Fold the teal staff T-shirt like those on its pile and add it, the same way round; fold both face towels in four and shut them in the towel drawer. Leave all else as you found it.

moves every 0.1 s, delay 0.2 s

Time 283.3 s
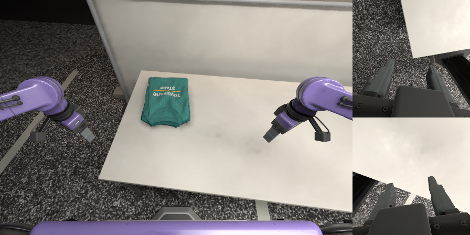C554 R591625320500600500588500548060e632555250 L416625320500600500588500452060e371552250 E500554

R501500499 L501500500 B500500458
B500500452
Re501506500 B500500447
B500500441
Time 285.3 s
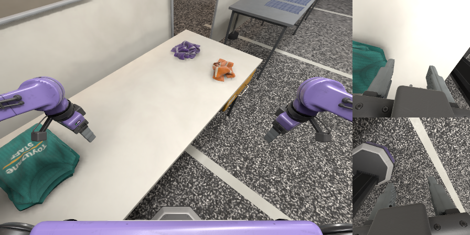C554 R591625320500600500588500547060e632559252 L416625321500600500588500452060e370551248 E500554

B500500418
B500500421
B500500424
B500500428
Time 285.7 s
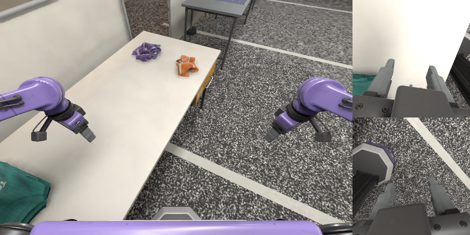C554 R591625320500600500588500547060e632559251 L416625321500600500588500452060e370551248 E500554

B500500432
L499500500 B500500438
R499500500 B500500443
B500500448
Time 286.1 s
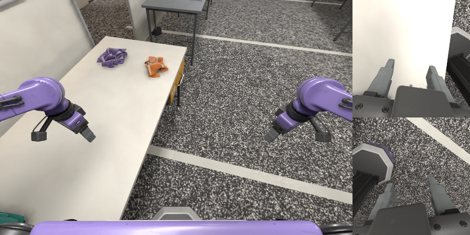C554 R591625320500600500588500547060e632559251 L416625321500600500588500452060e370551249 E500554

B500500453
Re499495500 L499500499 B500500460
R499499500 B500500467
R499499500500499500500 B500500473
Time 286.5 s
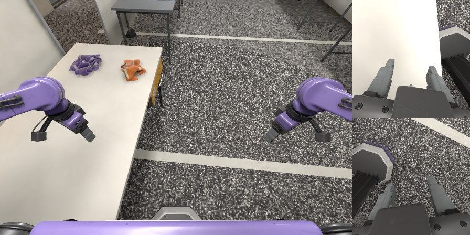C554 R591625320500600500588500547060e632559250 L416625321500600500588500452060e370551250 E500554

B500500479
B500500486
R499500501e497490503 L499500499 B500500493
Re497490503 B501500498
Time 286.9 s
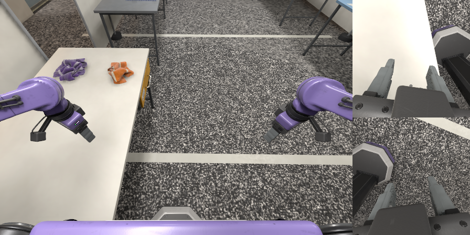C554 R591625320500600500588500548060e632557249 L416625320500600500588500452060e371552251 E500554

B505500500
L499500500 B510500500
B516500500
B521500500
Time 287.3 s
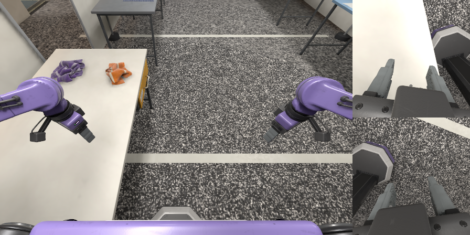C554 R591625321500600500588500548060e632555250 L416625320500600501588500452060e371552252 E500554

B526500500
B531500500
R500500500 B536500500
B541500500
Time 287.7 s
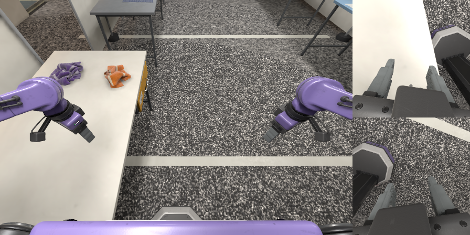C554 R591625320500600500588500548060e632555247 L416625320500600500588500452060e370552250 E500554

B546500500
B550500500
B554500500
B557500500
